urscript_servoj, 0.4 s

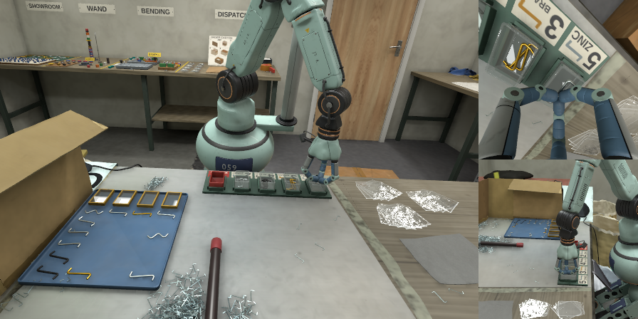R joints -43 19 125 -16 29 -39, 257 268 39, 0 -1 -100, -11 99 -1, 2, tips 0 -9 132, 7 6 132, -7 5 133. Torso joints 168. Base. Camera 1017 14 488, -89 1 -45, -1 100 4
servoj([-0.7572, 0.3347, 2.1839, -0.2833, 0.5032, -0.6861])
rq_move(252)
set_thumb([0.000, -0.009, 0.132])
set_index([0.007, 0.006, 0.132])
set_middle([-0.007, 0.005, 0.133])
set_torso([0.168])
set_base([0.000, 0.000, 0.0000])

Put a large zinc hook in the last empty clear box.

rq_move(220)
set_thumb([0.000, -0.019, 0.132])
set_index([0.015, 0.009, 0.132])
set_middle([-0.016, 0.008, 0.133])
